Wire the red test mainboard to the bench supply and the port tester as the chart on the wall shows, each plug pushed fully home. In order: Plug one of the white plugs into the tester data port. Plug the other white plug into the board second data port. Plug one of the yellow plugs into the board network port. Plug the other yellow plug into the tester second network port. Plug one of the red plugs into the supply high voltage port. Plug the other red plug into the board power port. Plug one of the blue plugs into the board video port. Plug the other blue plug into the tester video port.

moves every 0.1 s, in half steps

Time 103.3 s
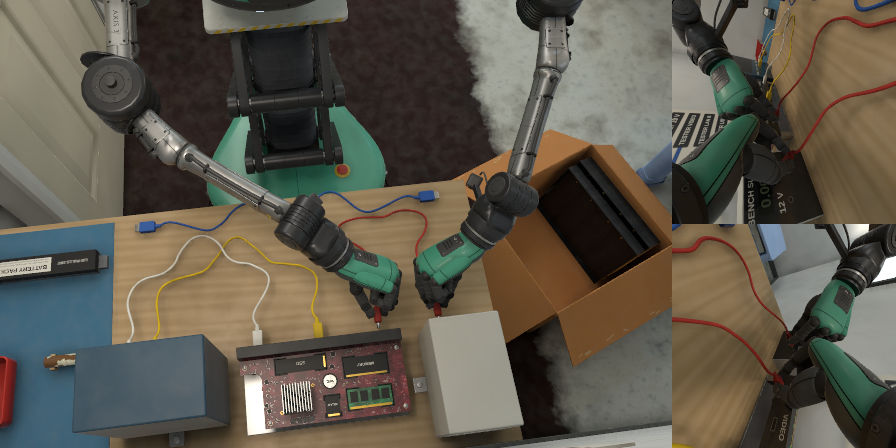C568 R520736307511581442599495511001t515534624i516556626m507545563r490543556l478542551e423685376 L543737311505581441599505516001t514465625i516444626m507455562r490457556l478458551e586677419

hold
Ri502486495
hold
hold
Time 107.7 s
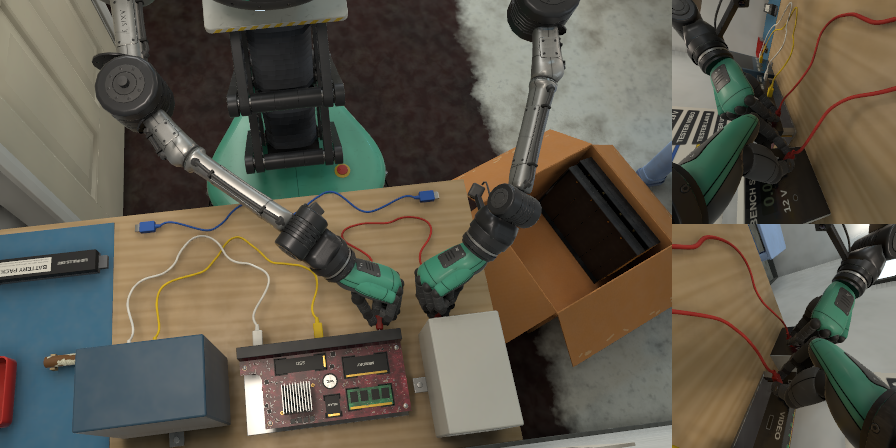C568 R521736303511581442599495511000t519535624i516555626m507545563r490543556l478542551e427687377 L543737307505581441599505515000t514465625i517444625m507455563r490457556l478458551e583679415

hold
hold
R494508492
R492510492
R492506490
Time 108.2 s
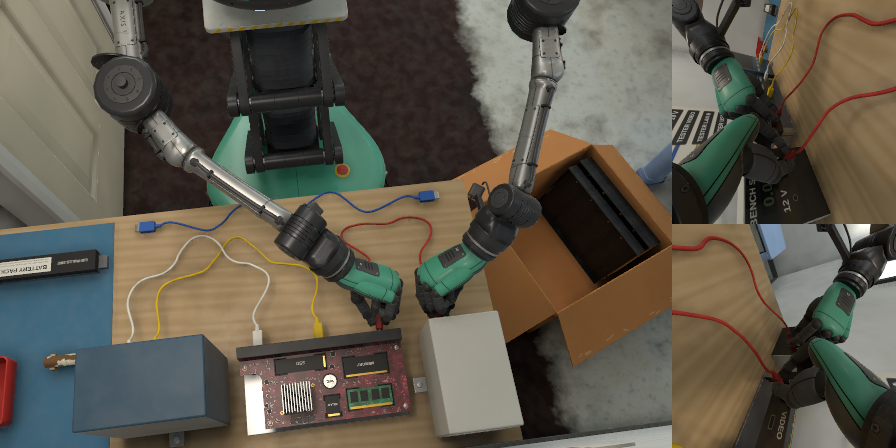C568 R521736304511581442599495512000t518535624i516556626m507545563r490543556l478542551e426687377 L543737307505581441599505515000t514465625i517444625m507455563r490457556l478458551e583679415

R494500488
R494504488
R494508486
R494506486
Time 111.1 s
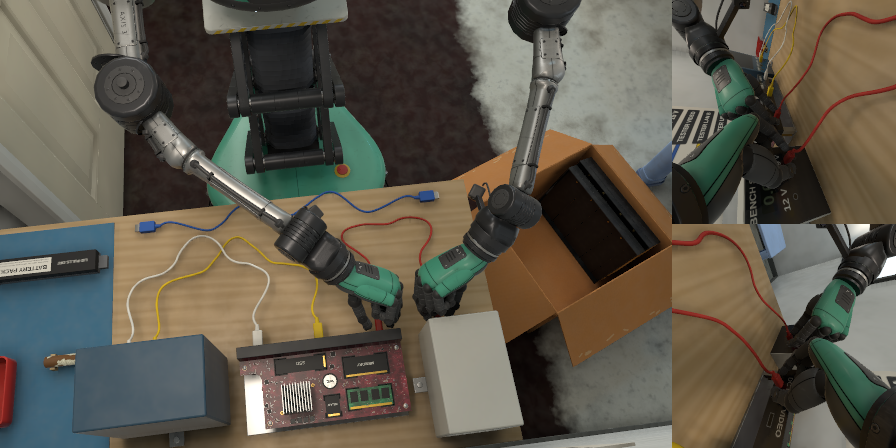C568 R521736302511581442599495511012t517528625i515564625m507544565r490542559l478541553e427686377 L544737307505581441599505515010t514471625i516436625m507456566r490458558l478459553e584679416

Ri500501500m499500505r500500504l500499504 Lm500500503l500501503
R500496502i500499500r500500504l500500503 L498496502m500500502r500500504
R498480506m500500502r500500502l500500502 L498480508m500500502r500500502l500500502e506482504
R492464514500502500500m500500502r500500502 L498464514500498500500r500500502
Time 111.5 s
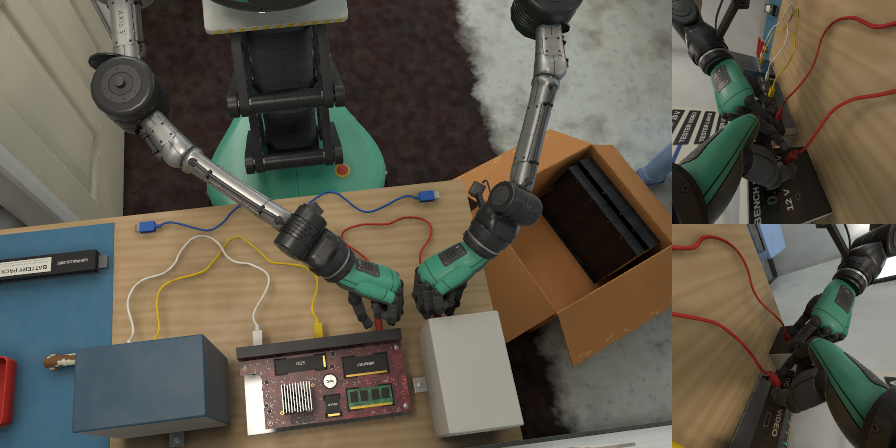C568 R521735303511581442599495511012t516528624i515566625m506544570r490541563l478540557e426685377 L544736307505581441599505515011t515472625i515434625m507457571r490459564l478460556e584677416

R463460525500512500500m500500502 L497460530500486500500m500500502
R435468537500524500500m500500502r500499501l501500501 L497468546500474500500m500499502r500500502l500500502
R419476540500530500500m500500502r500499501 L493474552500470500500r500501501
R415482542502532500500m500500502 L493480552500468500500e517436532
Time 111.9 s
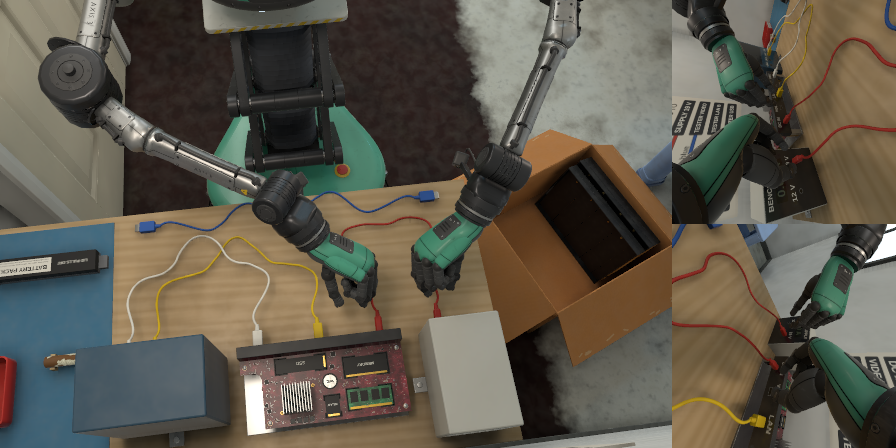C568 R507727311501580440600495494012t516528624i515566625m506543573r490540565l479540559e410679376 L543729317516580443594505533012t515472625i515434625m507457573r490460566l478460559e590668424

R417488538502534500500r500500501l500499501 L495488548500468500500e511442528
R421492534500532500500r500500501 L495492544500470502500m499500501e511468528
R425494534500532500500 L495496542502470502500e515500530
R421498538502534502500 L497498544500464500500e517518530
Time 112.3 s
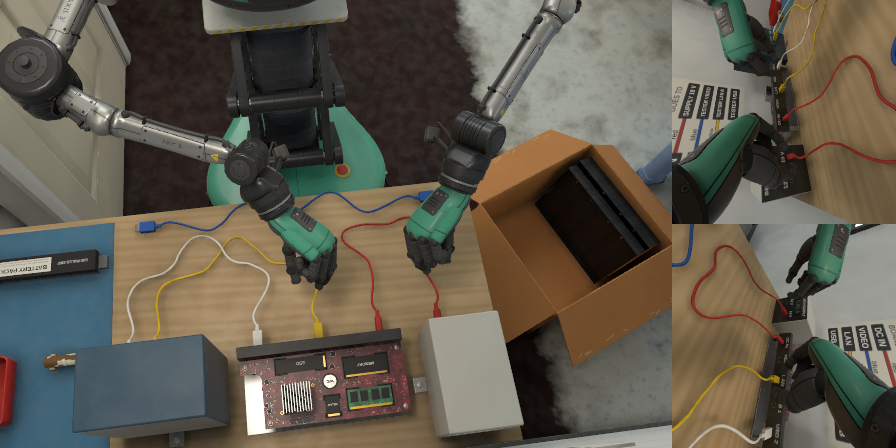C568 R490726318488581442596494471012t516528624i515566625m506544574r490540566l479539560e394679379 L543727327527581448585505553012t515472625i515434625m506457574r490460566l478460559e593661430

R417502538502538502500 L499500546500462500500
R415506538500540502500 L497502544498460500500
R417510536500540502500 L497506544500460500500
R419510536500540502500 L495508542500460500500
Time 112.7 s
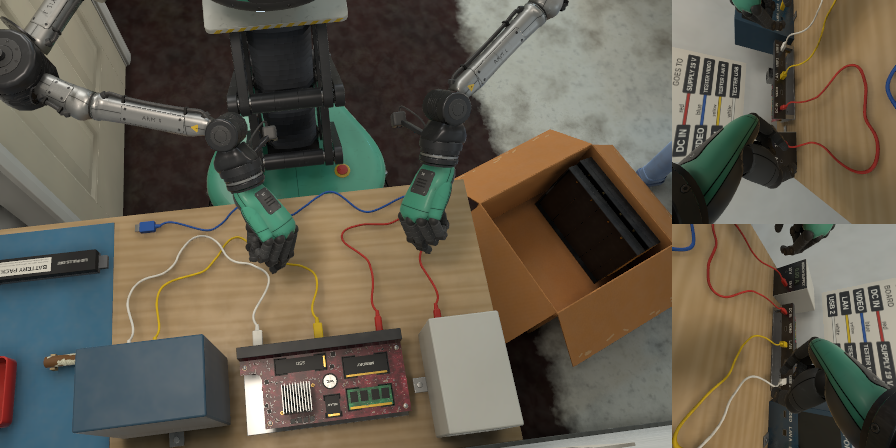C568 R472727326472581448584494446012t516528624i515566625m506544574r490540566l479539560e383681384 L543728337541581458566505575012t515472625i515434625m506457574r490460566l478460559e595666434

R419512536500540502500e466502521 L497508542500462500500
R417512536502540502500 L497508544498462500500
R417510534502540502500 L495508544498462500500
R419510534502542502500 L495510544500462500500
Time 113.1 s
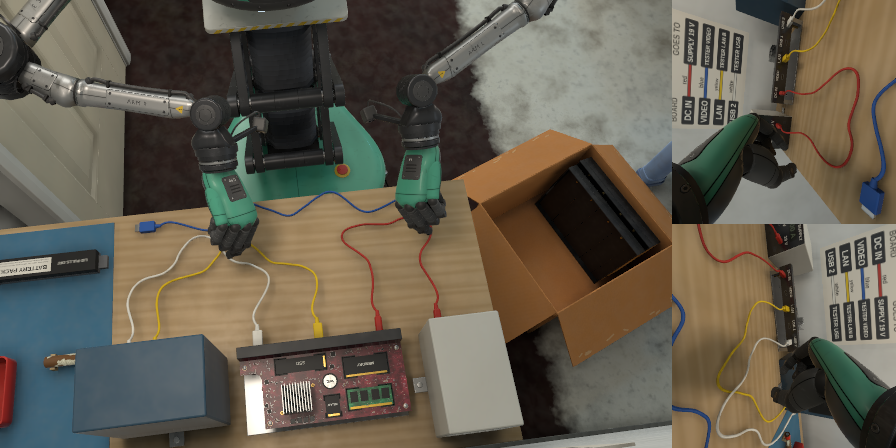C568 R456729333461581456568494427012t516528624i515566625m506544574r490540566l479539560e375682390 L542730345550581468546507588012t515472625i515434625m506457574r490460566l478460559e595668433

R419512534500542502500 L495510542502462498500e487500470
R417512534500540502500 L497510542502462498500e481498464
R417512536502540502500 L497510542502462500500e479502464
R417514536502540502500 L497514544502462500500e479504464
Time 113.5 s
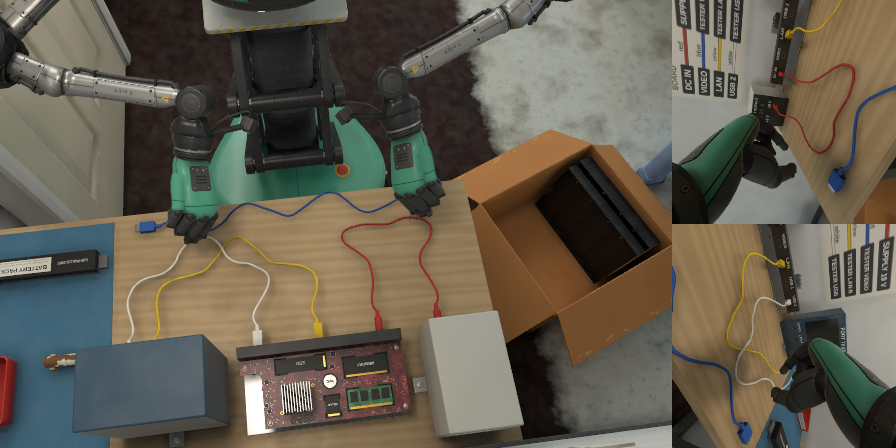C568 R436731342449581471541494409012t516528624i515566625m506544574r490540566l479539560e368683395 L542732356557581485517506598012t515472625i515434625m506457574r490460566l478460559e592669427

R419514532502540502500 L497516542500462500500e479508464
R427524530502536502500 L497524538502464498500e477512461
R437528527502532502500 L497528532502470498500e479508466
R454524519500524502500 L500524522502476500500e481506474
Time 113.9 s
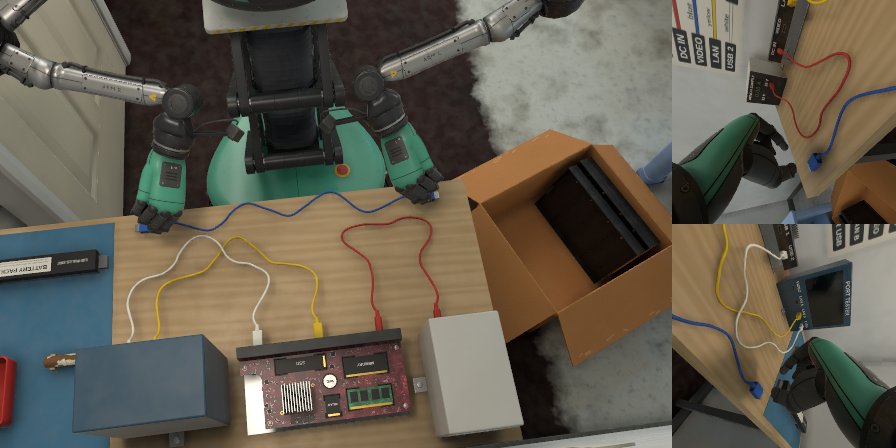C568 R422736348444581485518494402012t516528624i515566625m506544574r490540566l479539560e363684401 L542737364559581499493506600012t515472625i515434625m506457574r490460566l478460559e588670420

R470518513500518502500 L500518516502484500500e486506482
R486510506 L500510508
R496504502
hold
hold
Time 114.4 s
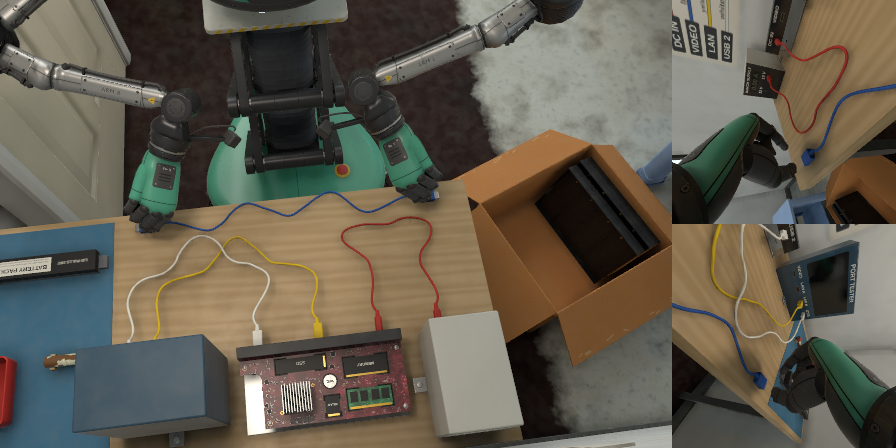C568 R419738350442581488512494401012t516528624i515566625m506544574r490540566l479539560e362685402 L542739366559581502488506599012t515472625i515434625m506457574r490460566l478460559e586671418

hold
R508512500t500497500i500503500 L500514500t500503500i500498500
R514526500500498500500t500495500i500505500 L502532500t500506500i500495500
R512536500 L502540502
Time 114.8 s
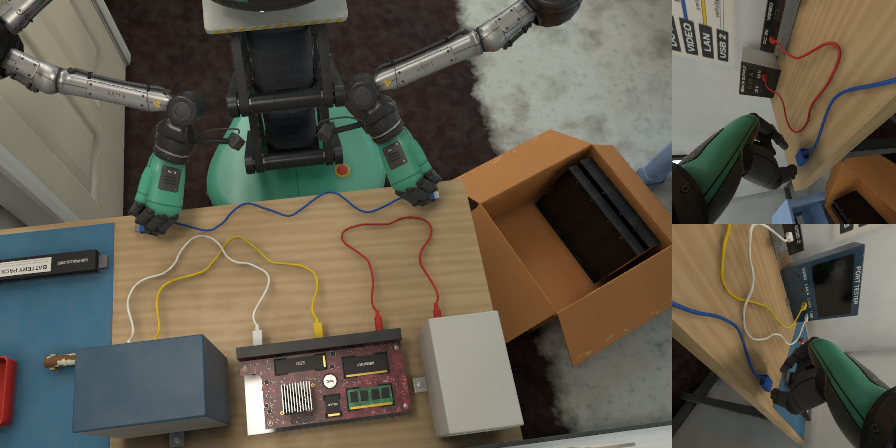C568 R421742350442581488513494401017t515525625i515569625m506544574r490540566l479539560e364686401 L542743366559580503488505599017t515475625i516432625m506457574r490460566l478460559e586673417

R504536500500498500500 L500538500
R492528500 L500532500
R482518498 L500522502
R486514500e494494506 L500510502
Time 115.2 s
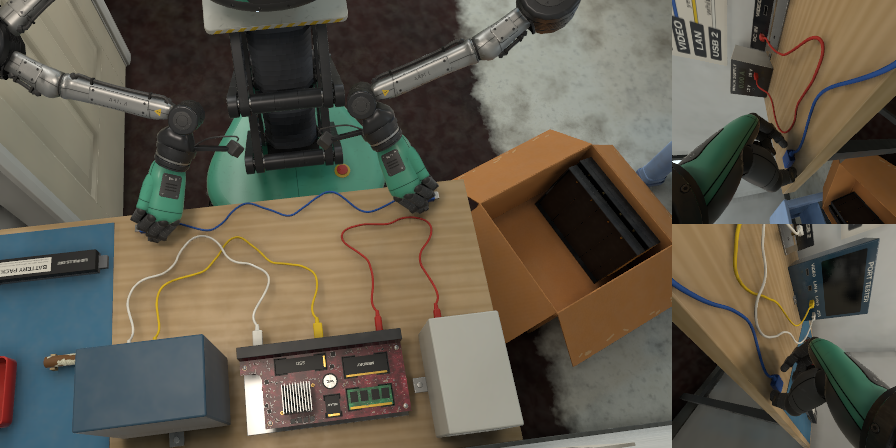C568 R419747349442581487513494401019t515523624i515571625m506544574r490540566l479539560e364688402 L542749366559581502489506599019t513477624i516430625m506457574r490460566l478460559e585676416

R496512500 Lt502500500
R502508500 Lt503501500
hold
Lt504501500
hold
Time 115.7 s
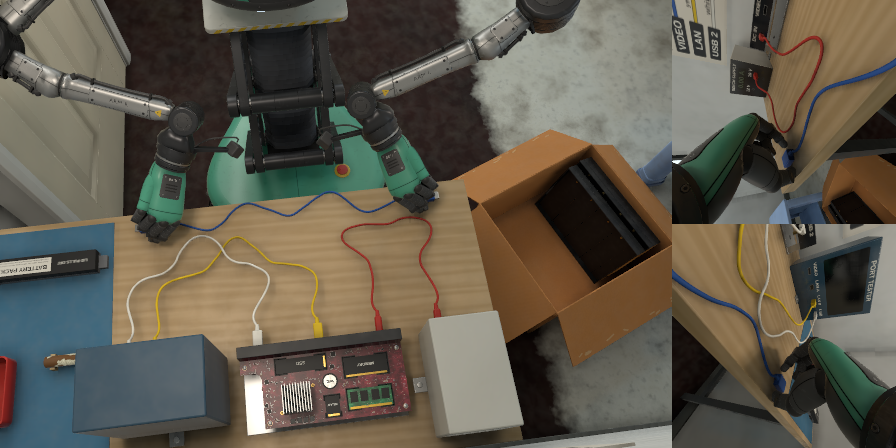C568 R419748349442581487514494401019t513523624i515571625m506544574r490540566l479539560e364687402 L542749366559581502488505599019t513477624i516430625m506457574r490460566l478460559e584676416

Rt504499500 Lt505502501
Rt505499500
Rt504503500i500498500 Lt504499501i500503500
R498502498t503504501i500495500 L502504500t503496500i500505500
R498500498 L502502500t502495500
Rt502505500i499495500 Lt502495500i499505500
R498504498t502507500i500495500 L504504498t502495500i500505500
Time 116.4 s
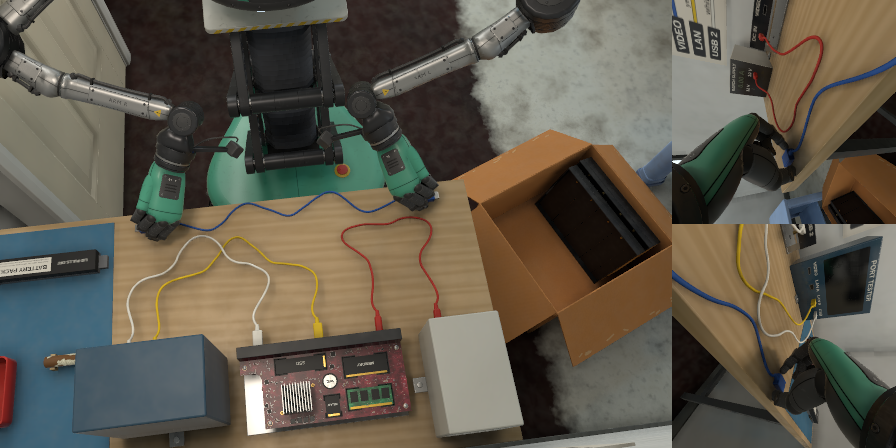C568 R419748349442581487514494401016t513525625i515567625m506544574r490540566l479539560e363687402 L542749366559581503488505599015t513475624i516434626m506457574r490460566l478460559e585676416

R498504498500500500500i500495500 L502504498t502495500i500505500
R498506500t503506500i501494500 Lt503495500i501506500
Rt503507500i500495500 L502506498t503494500i501506500
Rt503507500i500494500 Lt503494500i500506500
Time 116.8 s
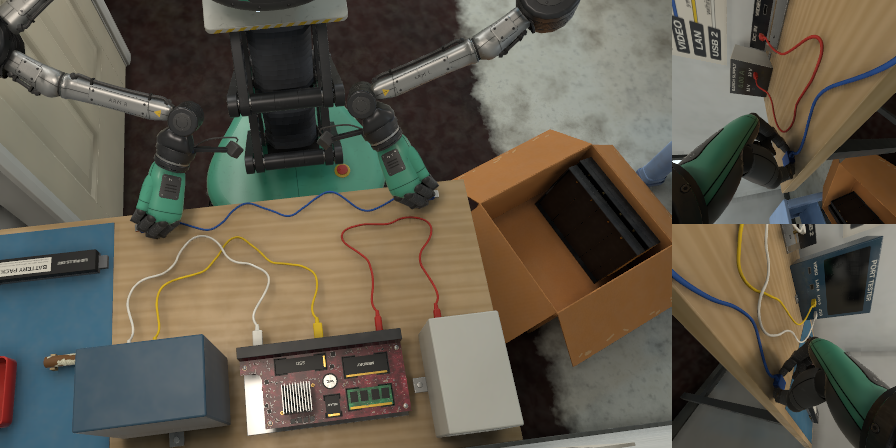C568 R419748349442581487514494401009t512528625i515562626m506544574r490540566l479539560e363687402 L542749366559581502488505599010t512472625i516439626m506457574r490460566l478460559e585676416

Rt503508498i501493498 Lt504491498i501508497
Rt505522493i504480492m500500498r500500498l500501498 Lt505477492i503521491m500500497r500499498l501500498
Rt507534485i507468483m500500497r500500497l501500497 Lt507465485i507531483r500500497
Rt507537483i507465481 Lt508463483i507533481l501500497
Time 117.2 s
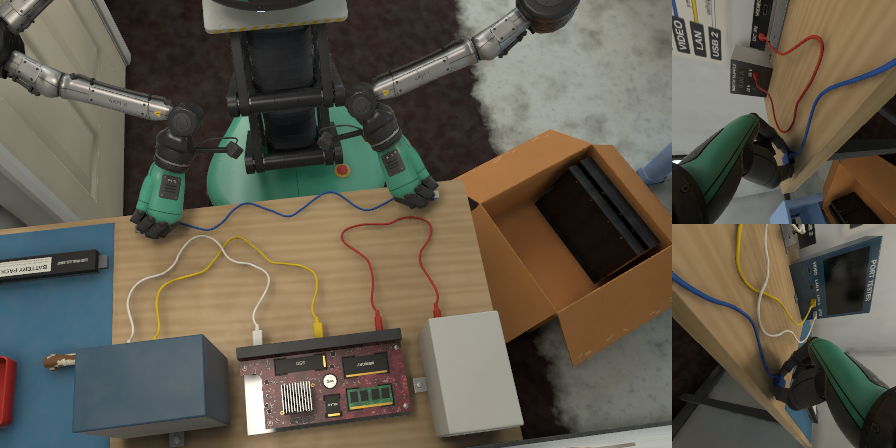C568 R419748349442581487513494401005t512531625i516560626m506544573r490540565l479539558e363687402 L542749366559580502489506599006t512470624i516442625m506456572r490460564l479460558e584676416

R500502500i507464480m500500497r500500497l501501497 L502502500t507463483i507534481m500500497r500500497
R500488500i507464481m500500497r500500497l501500498 L500488502m500500497r500500497l500500498
R500472500502498500500m500500497l500500498 L500472500500502500500l500500498e504482504
R504456494500492500500t506533485i506467483m500500497r500500497l500500498 L494456492500508500500t508467486i506531484m500500497r500500497l500499498
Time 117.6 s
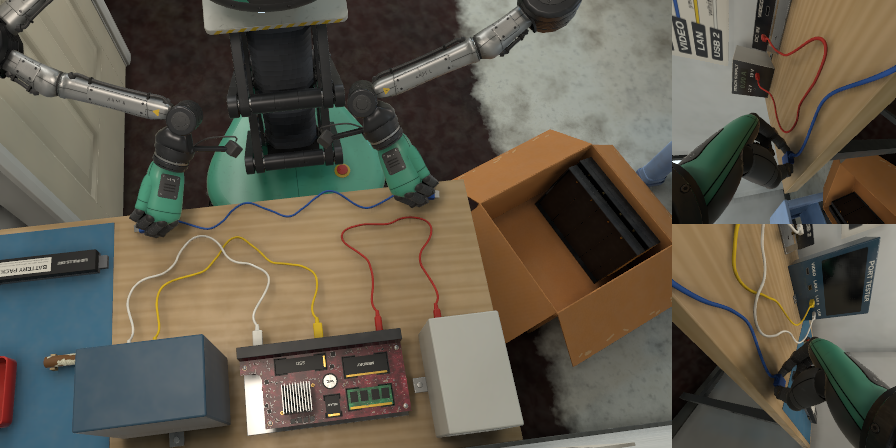C568 R419746349442581487514494401005t512532624i516560626m506544569r490540561l479540555e363687402 L542746366559581502489506599005t510469624i517442625m506456569r491460561l479460555e585675417

R510450486500486500500t506525490i504474488m500500497l500500498 L486448484500516500500t509474491i504524489m500500497l500499498
R519452476500476500500t505517495i502482493m500500497r500501497l500501498 L477450471500524500500t508482495i502516494r500499497l500499498
R525456469500468500500t506517495m500500497r500501497l500501498 L471456461500532500500t508482495m500500497r500499497l500499498
R525460465500464500500t506520493i503480492m500500497 L469458457500536500500t506481494l500499498
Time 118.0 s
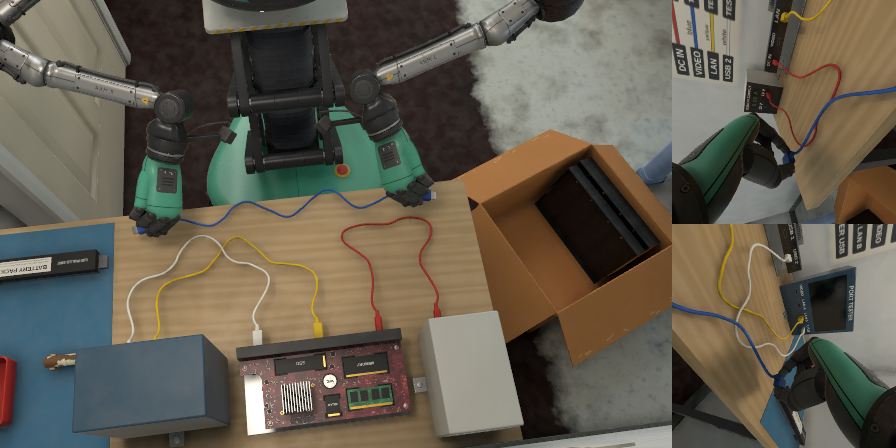C568 R423736344445581478530494405006t512531625i516560626m507544566r490541558l479540553e361683403 L538736360559580492506506600007t513471625i516441626m506456566r491459558l479459553e586670418

R525460463500464500500t505525491i504477490r499501498 L469458457500536500500t504479493i503518493m500500497r499499498
R525464465500464500500t505528489i505474488m500501498l500501499 L469460457500536500500t503476492i504522491m500499498e500474504
R525466465500464498500t505531487i503470485r499501499 L469466459500538500500t503472490i505526489r499498499
R523472467500462498500t508533486i500468483r500502499 L469472459500538500500t503469488i506529486m500499499
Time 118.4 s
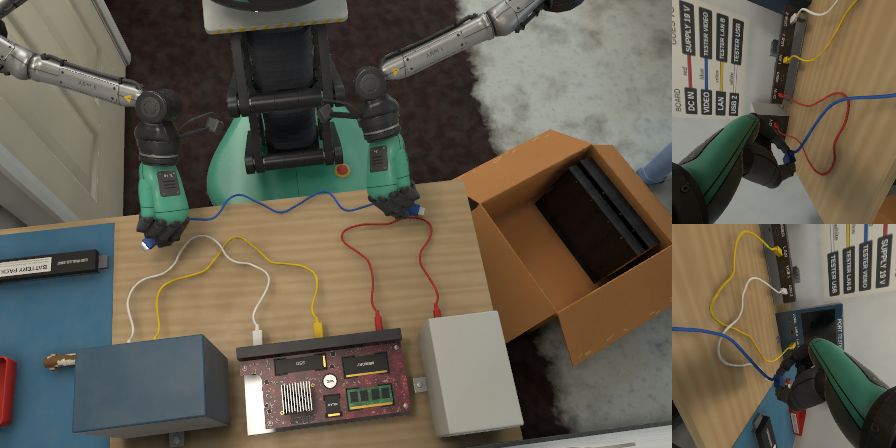C568 R428728336452580465554495416005t510532624i518559626m507545563r490542556l478542551e359679405 L531728350555580477532505595007t514470624i516441626m506455563r490458556l478458551e587665419

R523480467500462498500t511536483i505465480 L471478461500536502500t504466485i506532483
R523488467500464498500i506465481e494486506 L473486461500536502500t505464483i507535480
R523494467500464500500t512537483 L473494461500538502500
R521498468500462500500i507466481 L473498461500538500500
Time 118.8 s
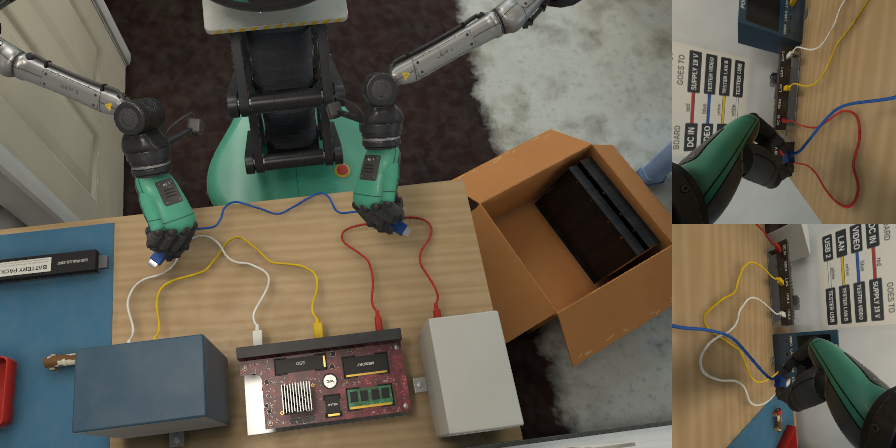C568 R433725329462581455572495431005t510532624i516559625m507545563r490543556l478542551e358677406 L525725342548580465553505585006t512469624i516441626m506455563r490457556l478458551e587663420

R521500468500462498500 L475500461500536500500
R519500468500464498500 L475500461500536502500e496492496
R521502468500464498500 L475502463500538502500e494488494
R521502468500464498500 L475502463500538500500t511465484
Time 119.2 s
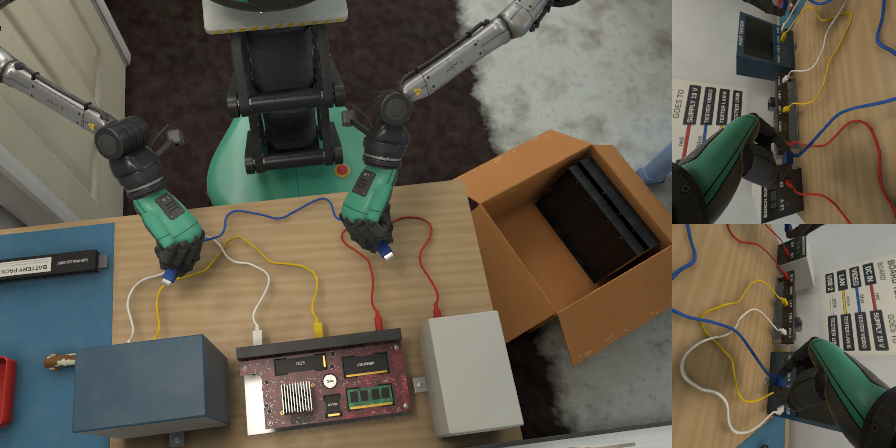C568 R438725321477581445589495456006t513531625i516559625m507545563r490543556l478542551e359676405 L518725333535581452576505565005t508468623i517442626m506455563r490457556l478458551e586662419

R521500466502462500500 L475502461500536500500
R521498466502462500500 L473500461500536502500
R521500466500464498500 L473500461500538502500
R519500468498466498500 L475502463502536500500t513465484i506534481
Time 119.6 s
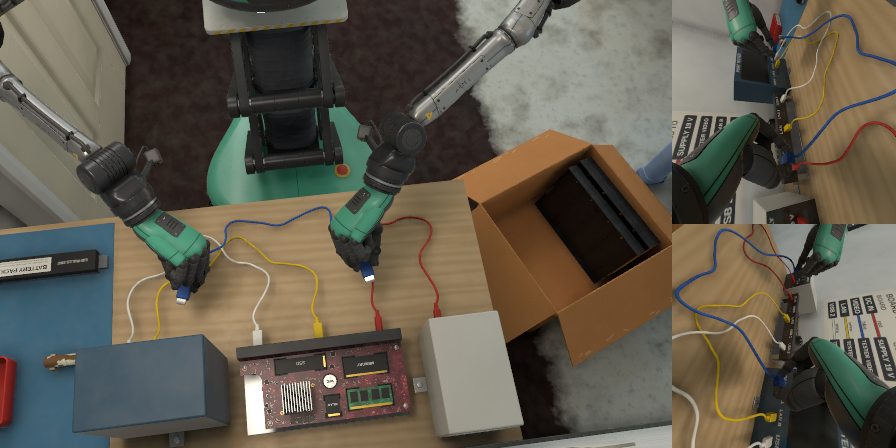C568 R444725314493581442598495481006t514531625i516559625m507545563r490543556l478542551e362675401 L512726324521581445591505542005t509468624i517442626m506455563r490457556l478458551e582658415

R519502470500466500500e525498473 L477500465500534500500
R519504470500468500500e527502473 L479500464500530500500e469488473
R521504470500470500500 L479502462500528500500
R519504474500476500500 L479506470500524500500t509467486i506531484
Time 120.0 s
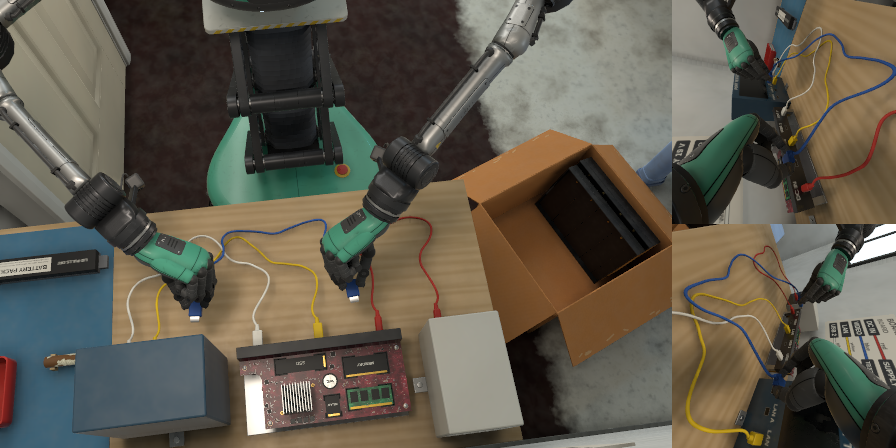C568 R448726307506581442600495503006t514531625i516559625m507545563r490543556l478542551e367676395 L507726316509581442598504521006t514469624i516442626m506455563r490457556l478458551e575657408

R514502480500482498500 L484506478500518502500t508464483i507534481
R508502488500490498500 L490502488500512502500t506464483
R502500496498496500500t505530488i506472487
Rt504522492i504480492m500501499r500501499l500501499 Lt504467486i507531484
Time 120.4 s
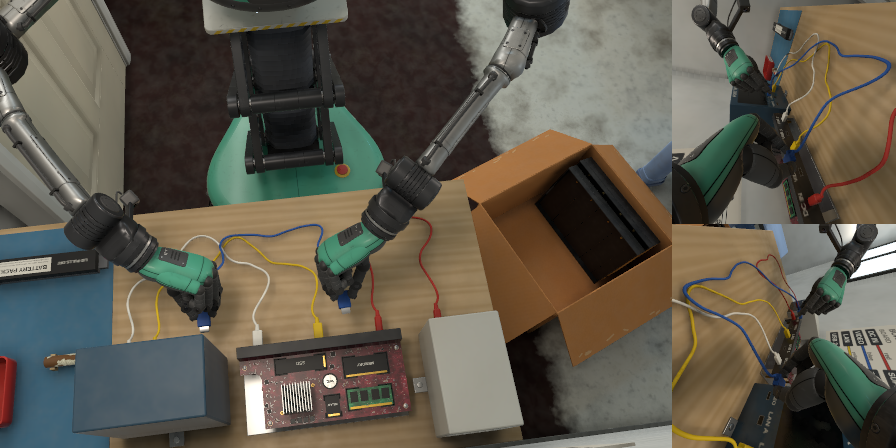C568 R450726304512581443599494512006t514531625i516559625m507545563r490543556l478542551e371678392 L504726312503581441599505512007t516470624i516442626m506455563r490457556l478458551e575664406

Rt503519494i503483494m500500499 Lt502475491i504524490m500500499r500499499l500499499
Lt501482495i503517494
Ri501482493l500499500 Ll500500499
Li501518493
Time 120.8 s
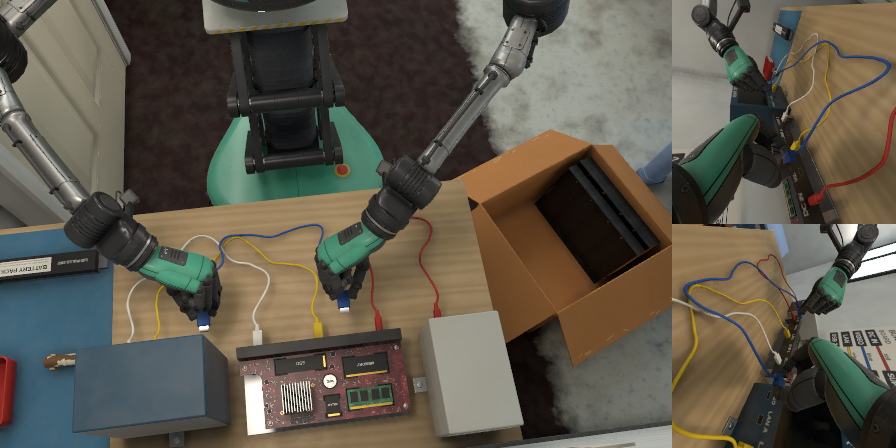C568 R450726304511581442599495512007t514531625i516560626m507545562r490544555l478543550e370678393 L504726312503581441599505512007t514470625i517441626m506455562r490457555l478457550e575664407

Rm500500501r500499501
hold
R500510498 L502508498
R500528492500502500500 L502520494500498500500
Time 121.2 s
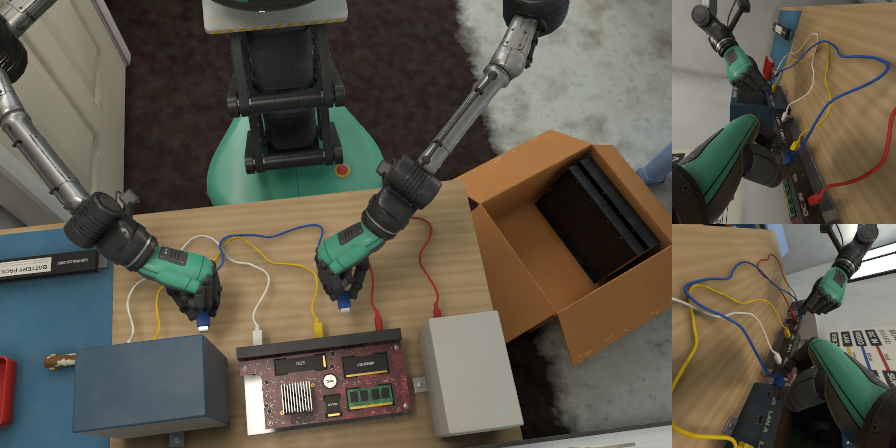C568 R450727304511581442599495512007t514531625i516560626m507545562r490543556l478542550e371678392 L504727312503581441599505512008t514470625i516441626m506455562r490457555l478458550e575665406

R500540488500504500500 L504532490
R498544484500504500500 L504536488498498500500
R498534482500504500500 L504536486
R500520480 L504528486500498500500
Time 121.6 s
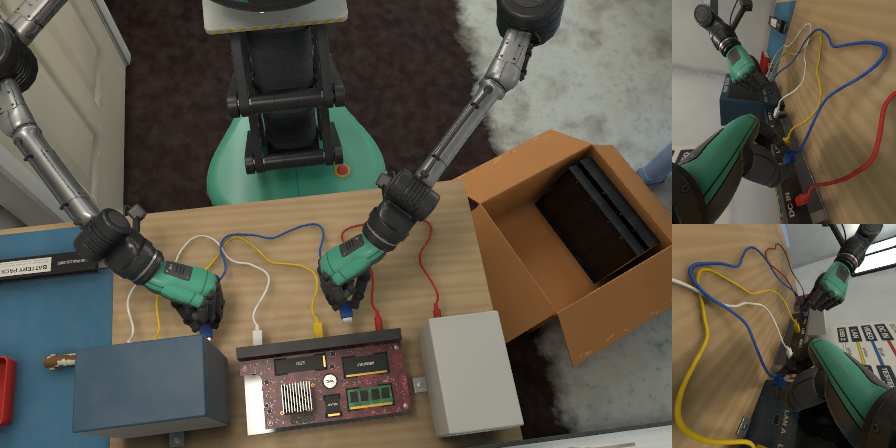C568 R450735301510581442599495509007t514531625i516560626m507545562r490543556l478542550e373682391 L505734310503580441599505513008t514470625i516441626m506455562r490457555l478458550e573670405

R502506486 L504520484t501482494m500500501r500500501l501500501e488510492
R502502494t502519494 L504510486e488508490
L502502490
L502500496
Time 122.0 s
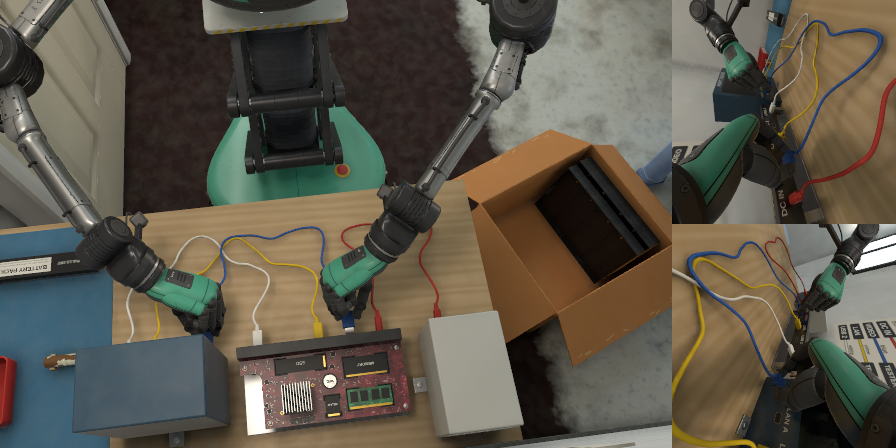C568 R450736299509581442599495509007t513531625i516560626m507545562r490543556l478542550e375683390 L506737307504581441599505514007t513470624i516441626m506455563r490457556l478458551e571672403

hold
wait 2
R498500500 L500500500
R498500498 L500502498
R498500496 L500500496
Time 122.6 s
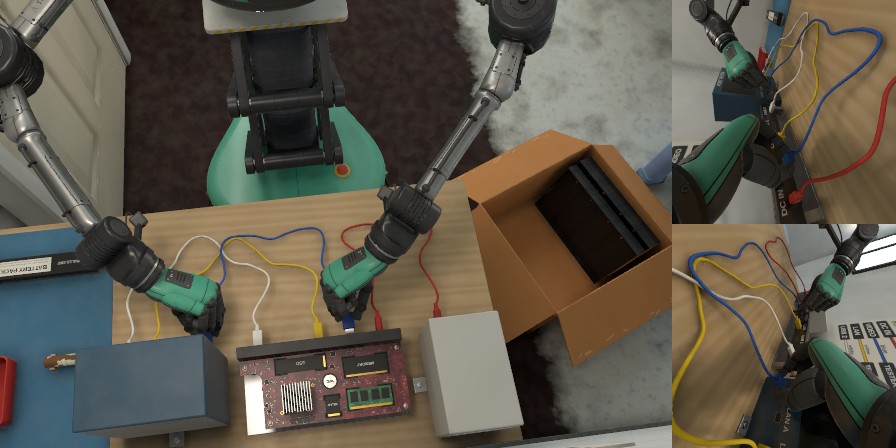C568 R450736299509581442599495509007t513531625i516560626m507545562r490543556l478542550e375683390 L506737307504581441599505514007t513470624i516441626m506455563r490457556l478458551e571672403

R500498494 L500500494
R500498492 L500500492
R500500492 L500500492
R500500492 L502500490
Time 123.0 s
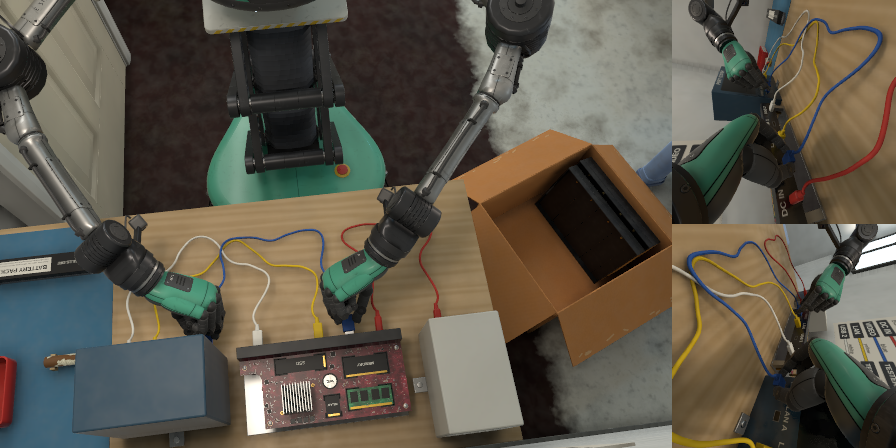C568 R450736297509581442599495509007t513531625i516560626m507545562r490543556l478542550e376684389 L506738305504581441599505514007t514470624i516441626m506455563r490457556l478458551e570673403

R500500490t502520493i504480492 L504500490t501479493i504522491
Rt502524492i505476490l501500501 L504502490t501475491i505525489
Rt502527490i505473488 Lt502472489i506529486
R500502492t503531488i505470486 Lt502468487i506531484
